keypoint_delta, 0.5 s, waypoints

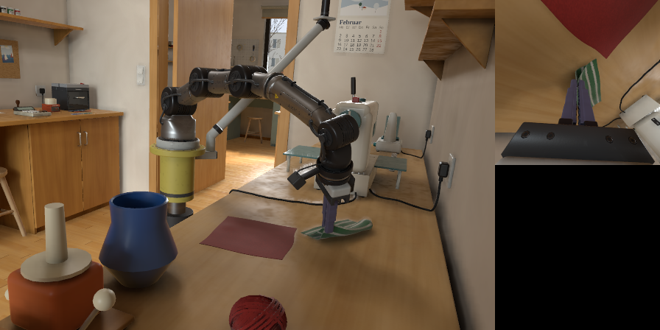R 195 301 774, 11 91 40, -26 -36 89, 3. Camera 341, 1 22 97, 100 -6 0

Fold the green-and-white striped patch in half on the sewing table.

R474513468519503479511505488
